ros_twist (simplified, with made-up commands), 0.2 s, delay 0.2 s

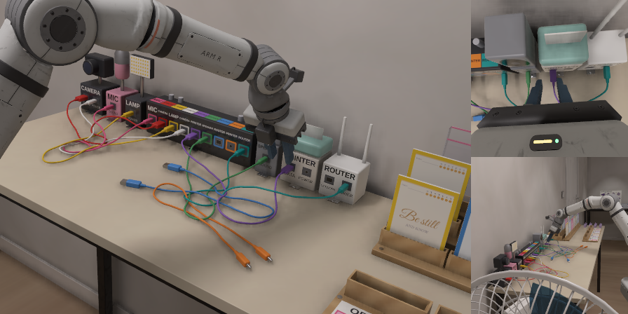R 613 -412 78, 45 -14 -88, -30 -95 0, 29. Camera -368 -555 508, 89 21 -41, 27 -96 8

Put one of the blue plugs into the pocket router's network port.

twist: {linear: {x: -0.009, y: 0.137, z: -0.005}, angular: {x: -0.01, y: -0.01, z: 1.11}}
gripper: {position: 0.029}
